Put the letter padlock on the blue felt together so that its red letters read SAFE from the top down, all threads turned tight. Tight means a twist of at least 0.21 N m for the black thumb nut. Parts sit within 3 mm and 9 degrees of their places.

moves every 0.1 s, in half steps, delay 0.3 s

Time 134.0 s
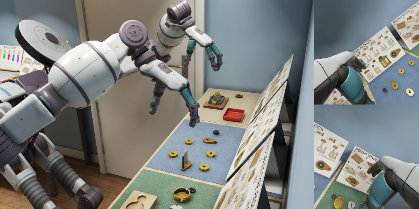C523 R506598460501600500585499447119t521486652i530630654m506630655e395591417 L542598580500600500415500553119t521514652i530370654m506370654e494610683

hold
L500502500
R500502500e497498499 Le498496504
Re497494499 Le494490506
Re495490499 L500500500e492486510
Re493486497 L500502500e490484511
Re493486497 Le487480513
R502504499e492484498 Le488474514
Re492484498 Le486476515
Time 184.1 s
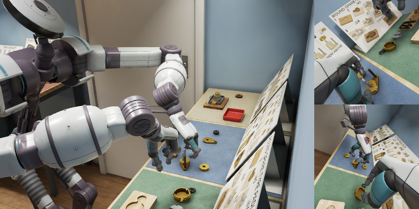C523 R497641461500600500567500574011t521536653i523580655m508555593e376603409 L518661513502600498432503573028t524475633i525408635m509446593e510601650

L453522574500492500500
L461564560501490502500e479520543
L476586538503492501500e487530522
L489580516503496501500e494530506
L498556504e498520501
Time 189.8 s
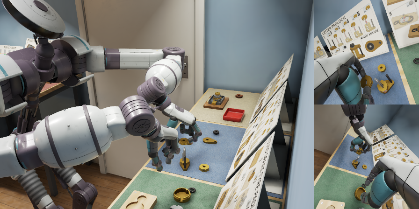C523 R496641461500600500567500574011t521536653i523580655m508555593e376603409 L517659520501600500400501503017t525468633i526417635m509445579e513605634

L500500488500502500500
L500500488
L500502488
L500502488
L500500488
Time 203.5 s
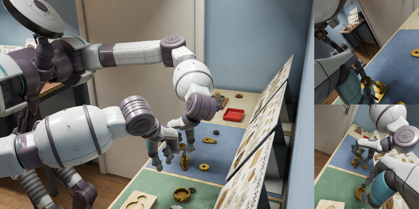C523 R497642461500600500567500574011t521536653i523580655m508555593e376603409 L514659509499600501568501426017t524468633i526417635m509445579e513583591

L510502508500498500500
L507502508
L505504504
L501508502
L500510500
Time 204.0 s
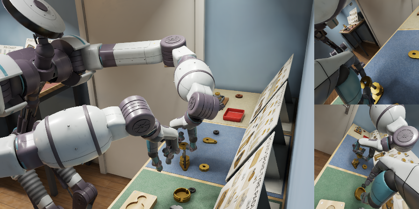C523 R497642461500600500567500574011t521536653i523580655m508555593e376603409 L516659511499600501568501427017t524468633i526417635m509445579e514584593

L500510500e499496498
L500510500
L500510500
L500514500
L500512500
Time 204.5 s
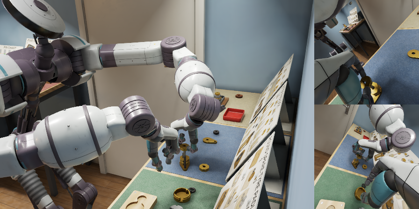C523 R497641461500600500567500574011t521536653i523580655m508555593e376602409 L516662511499600501568501427017t524468633i526417635m509445579e514584593

L500510500
L500510500
L500510500
L500512500
L500512500
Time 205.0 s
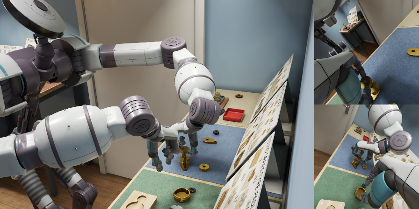C523 R497642461500600500567500574011t521536653i523580655m508555593e376602409 L516665511499600501568501427017t524468633i526417635m509445579e514586592

L500512500
L500510500
L500510500
L500510500
L500510500
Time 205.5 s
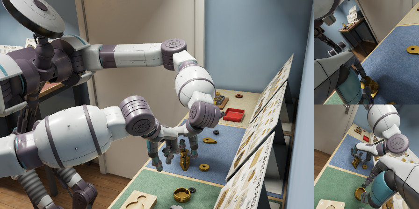C523 R497642461500600500567500574011t521536653i523580655m508555593e376602409 L517668511499600501568502427017t524468633i526417635m509445579e514588592

L500510500
L500512500
L500512500e500500496
L500510500
L500500500
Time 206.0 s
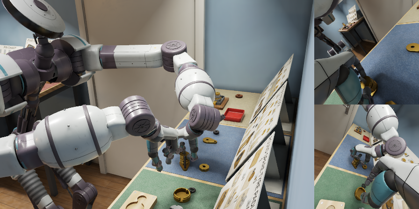C523 R497642461500600500567500574011t521536653i523580655m508555593e376602409 L517671511499600501568502427017t524468633i526417635m509445579e514590592

hold
L500500500
hold
hold
hold
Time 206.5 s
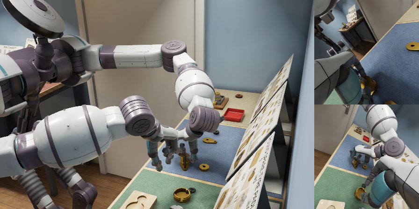C523 R497641461500600500567500574011t521536653i523580655m508555593e376602409 L516672511499600501568501427017t524468633i526417635m509445579e514589592

Lt501492497i502510496
Lt500497499i500504499
Lt500501500i499500500
Li500499500
Lt500501500
Lt500501500i500499500
Lt500503500i500498500
Lt500507500i499493499m500501503
Lt500507500i499493499m500500507
Lt500503500i499496500m500502509
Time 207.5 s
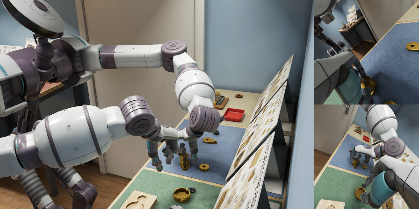C523 R497642461500600500567500574011t521536653i523580655m508555593e376602409 L516672511499600501568501427022t524471633i525414636m509445579e514589592

Li500499500m500501509
Lm500500507
L500498500t500499500
L500480500
L500456500t500501501i500499501m500500501
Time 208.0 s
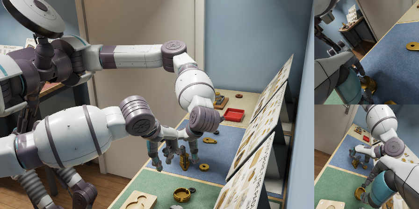C523 R497642461500600500567500574011t521536653i523580655m508555593e376602409 L516672511499600501568501427028t524476633i525408635m509446591e514589592

L500438500
L500434500500496500500e498454504
L506448499500474500500e497448507
L513468495500448500500e500470519
L520486495500426500500e504494535
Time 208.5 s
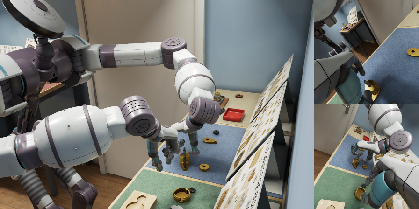C523 R497642461500600500567500574011t521536653i523580655m508555593e376602409 L516661511499600501569501428029t524477634i525407636m509446593e514583593

L525494495498412501500e508512556
L525498495498404501500
L523500496498402501500
L522498494496402500500e504504589
L522498494496404500500e500496593
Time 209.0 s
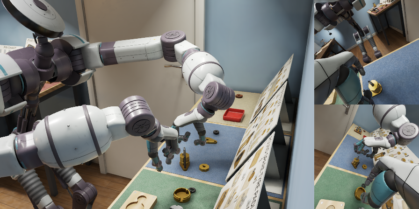C523 R497642461500600500567500574011t521536653i523580655m508555593e376602409 L522656509499600501600501496029t524477634i525407636m509446593e515581603

L524498493496404500500e495492594
L525502495496404500500e491488591
Re498494501 L526496494495402499500e486468585
L521502497496404500500e483456573
L518502494496414500500e482448552
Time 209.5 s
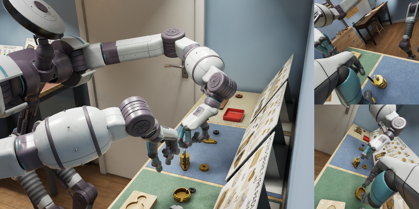C523 R497641461500600500567500574011t521536653i523580655m508555593e376602409 L528655507499600501572500569029t524477634i525407636m509446593e514579625

L516500493496426498500
L515502494496432498500
L513500495496444498500e480418493
L508504498499456498500e480418475
L508504498501460497500
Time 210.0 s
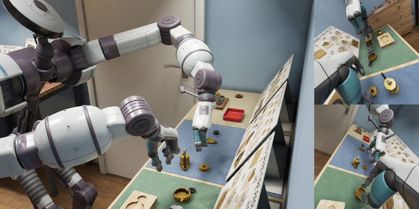C523 R497642461500600500567500574011t521536653i523580655m508555593e376603409 L533655506499600499504501600029t524477634i525407636m509446593e510564636

L508504498501462497500
L510502497499464498500
L508510498499464498500e479442449
L510518497501466497500e495484473
L511530498501470497500e514528496
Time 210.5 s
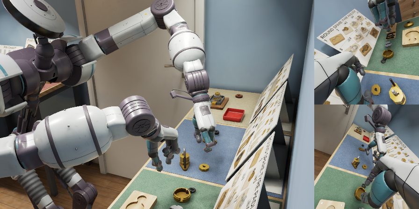C523 R496642461500600500567500574011t521536653i523580655m508555593e376603409 L535656505500600498463501593029t524477634i525407636m509446593e504542625

L509552499501482497500e530572515
L504572500e538600524
L501572502500498500500e532596523
L500554500e521574520
L500528500e512546512
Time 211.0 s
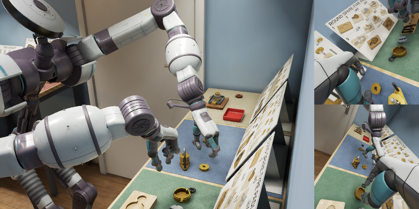C523 R496642461500600500567500574011t521536653i523580655m508555593e376603409 L537667504501600499448501585029t524477634i525407636m509446593e508553624

Le504516502
L500498500
L498502501
hold
L499504498e502512508
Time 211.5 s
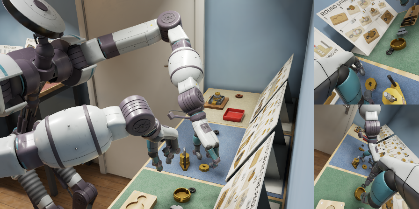C523 R496641461500600500567500574011t521536653i523580655m508555593e376603409 L537674504501600499447501585029t524477634i525407636m509446593e511562627

L497506499e504522511
L497508499499498498500e504524511
L497508499e504526511
L495510499500498500500e505530509
L497506499500498500500e504526507
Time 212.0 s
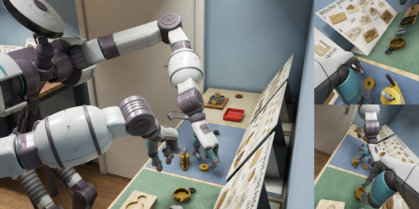C523 R497642461500600500567500574011t521536653i523580655m508555593e376603409 L536675504501600498447502584029t524477634i525407636m509446593e512566628

L497510499e503524510
L500510500e503526510
L500510500e503528510
L500510500e502522508
L500512500e504528507
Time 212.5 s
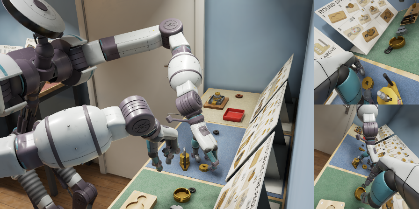C523 R497641461500600500567500574011t521536653i523580655m508555593e376602409 L536678504501600499446502584029t524477634i525407636m509446593e513573631

L502508499e501524506
L499512503
L500508500
L500512500
L500500500i499500500
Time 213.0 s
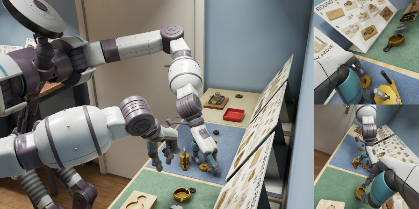C523 R497642461500600500567500574011t521536653i523580655m508555593e376603409 L536680504501600498446502584029t524477634i525407636m509446593e513579632

hold
hold
hold
hold
hold
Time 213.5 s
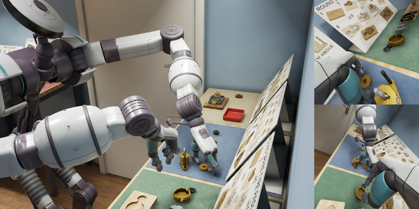C523 R497642461500600500567500574011t521536653i523580655m508555593e376603409 L536680504501600498446502584029t524477634i524407636m509446593e513579633

hold
L502502499t500499499i500501499
Lt500495499i501505499
Lt500492499i501508500
Lt500489500i501510501
Lt500490500i501511500
L500500500t500496500i500501500
Lt501501498i501503497m500500499
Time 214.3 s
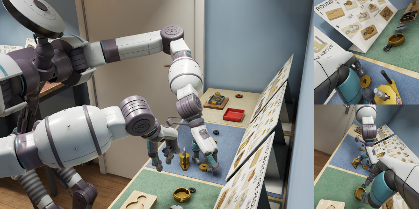C523 R497642461500600500567500574011t521536653i523580655m508555593e376603409 L536680504501600498446502584021t524471633i525413635m509446593e513579632

Lt501497497i502508496m500500496
L500498500t501493496i502511495
L500476500i501509497m500500496
L500452500t500490497i501511497m500500496
L499424498m500500496e492456510
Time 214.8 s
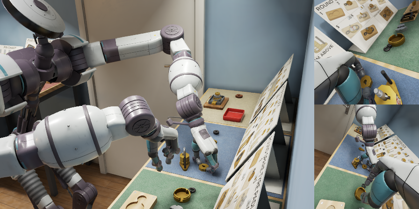C523 R497642461500600500567500574011t521536653i523580655m508555593e376603409 L536680504501600499446502584017t525469633i526417634m509446589e513579632

L497408499501498502500i502512496m500500496e489448513
L497412502501496502500m500500496e489454516
L492434507501490502500e490468515
L480460517500468500500m500500496e493478511
L466476529500444500500e495484508
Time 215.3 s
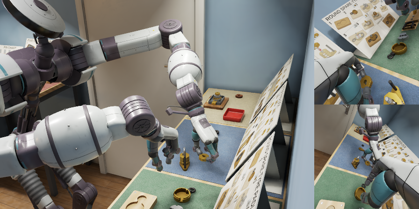C523 R497641461500600500567500574011t521536653i523580655m508555593e376602409 L536663504501600498445502583016t524468633i526417635m509446584e511569636

L454488539500426500500e499488494
L447494543500418500500m500498498e501486471
L447500543502416499500e505484453
L452502540503422498500e507488445
L462516530503446498500e507500454
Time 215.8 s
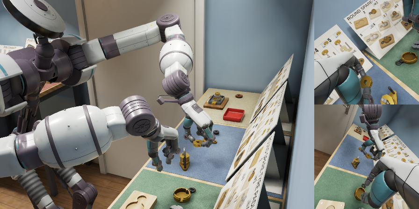C523 R497642461500600500567500574011t521536653i523580655m508555593e376603409 L528655511500600498414501551016t524468633i526417635m509446580e510565636

L475526520504472500500e507508473
L487520513503488501500e503506482
hold
hold
L499500498503500501500
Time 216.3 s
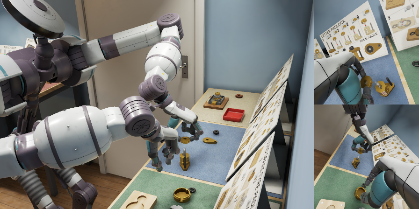C523 R497641461500600500567500574011t521536653i523580655m508555593e376603409 L518658520502600499400502503017t524468633i526417635m509444578e511565629

hold
L500500500
hold
L501500497
L499502491
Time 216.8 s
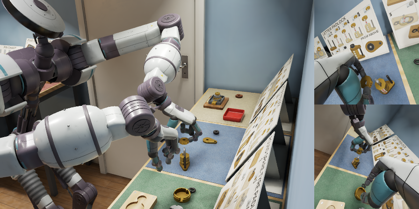C523 R497642461500600500567500574011t521536653i523580655m508555593e376603409 L518659520502600500400502503017t524468633i526417635m509444578e511565628

L499502487500502500500
L499502487
L498500489
L498500489
L498500489
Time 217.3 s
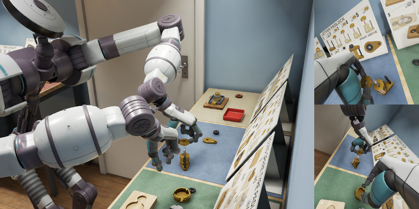C523 R497642461500600500567500574011t521536653i523580655m508555593e376603409 L518659518502600500400502504017t524468633i526417635m509444578e512565626

L500502488
L500502488499502498500
L499500487
L498500489
L499504494
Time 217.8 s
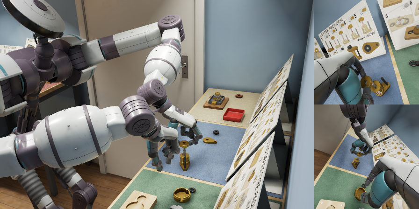C523 R497642461500600500567500574011t521536653i523580655m508555593e376603409 L518660515502600500400502504017t524468633i526417635m509444578e512566623

L501510497
L500512500
L500512500e501500497
L500510500
L500510500
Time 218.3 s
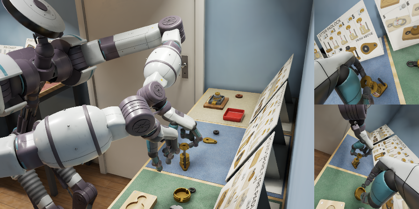C523 R497642461500600500567500574011t521536653i523580655m508555593e376603409 L517662513502600500400502505017t524468633i526417635m509444578e513567621

L498512501
L500512500
L500512500
L500512500
L500510500
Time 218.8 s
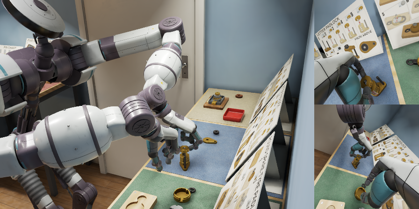C523 R497642461500600500567500574011t521536653i523580655m508555593e376603409 L517664513502600500400502505017t524468633i526417635m509444578e513568620

L500510500
L500510500
L500512500
L500512500
L500512500e501500497
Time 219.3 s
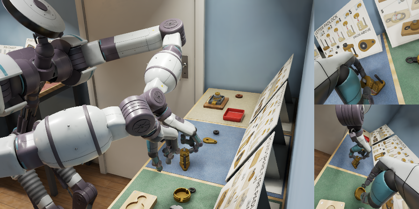C523 R497642461500600500567500574011t521536653i523580655m508555593e376603409 L517668513502600500400502505017t524468633i526417635m509444578e513570619

L500508500
L500498500
hold
L500500500
Lt502490497
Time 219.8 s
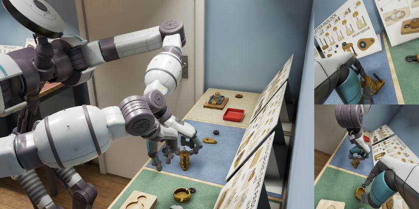C523 R496641461500600500567500574011t521536653i523580655m508555593e376603409 L517669513502600500400502505017t524468633i526417635m509444578e513571619

hold
hold
Lt501494498i501507498
Lt500499500i500501500
Lt499500500i500499500
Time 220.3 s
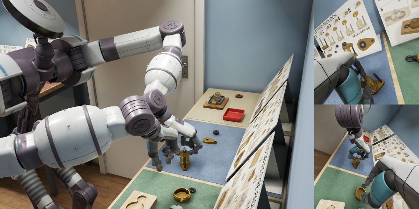C523 R496641461500600500567500574011t521536653i523580655m508555593e376603409 L517669513502600500400502505017t525468633i526417635m509444578e513571619

Lt499501500
Lt499502499i500500499
Lt500502500i500500499
Lt500505500i499496500
Lt500508500i499492499m500501506
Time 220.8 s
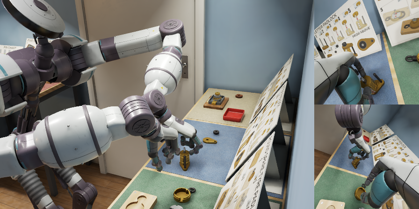C523 R496641461500600500567500574011t521536653i523580655m508555593e376603409 L517669513502600500400502505020t524470633i525415636m509444578e513571619

Lt500505500i499493500m500503509
Lt500501500i500497500m500501510
Lm500500507
Li500501500m500499506
L500490500
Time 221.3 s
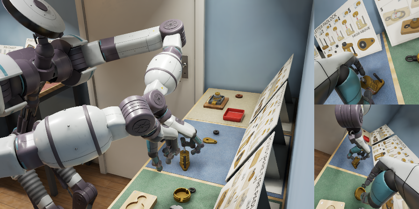C523 R497641461500600500567500574011t521536653i523580655m508555593e376603409 L517669513502600500400502505029t524476633i525408635m509446588e513571619

L500466500
L502446503t500501501i500499501
L507438512501496502500
L517448529501486502500
L535468556500466500500e493486532
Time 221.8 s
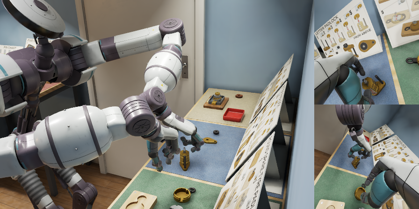C523 R497642461500600500567500574011t521536653i523580655m508555593e376603409 L518661514502600500400502505029t524476634i524408636m509445592e513568621

L551490579500446500500e495494535
L564502597500430500500e497508534
L569514608501420502500e499518533
L570526610503416501500e501526530
L566542603503418501500e503530517
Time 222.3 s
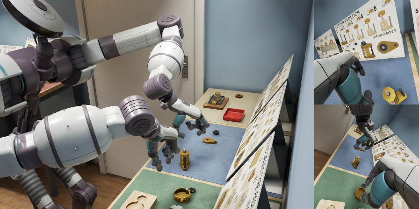C523 R496642461500600500567500574011t521536653i523580655m508555593e376603409 L530656533502600499408501461029t524476634i525407636m509445593e511566630

L555562584503426501500
L540570560504442500500
L522566533503466498500
L511550514502486499500
L503526505
